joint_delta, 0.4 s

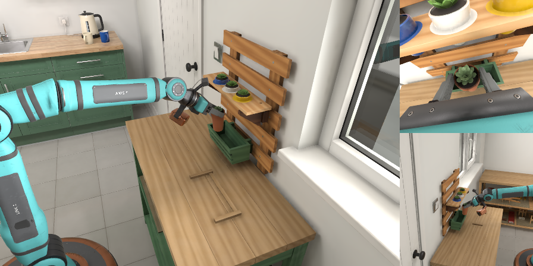R joints 5 -2 102 -17 26 -159, 809 -93 238, 80 -20 -57, -25 -97 0, 57. Base. Camera 154 -843 767, 51 67 -54, 80 -61 0

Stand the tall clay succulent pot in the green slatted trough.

R506531495468466536495 B500500500
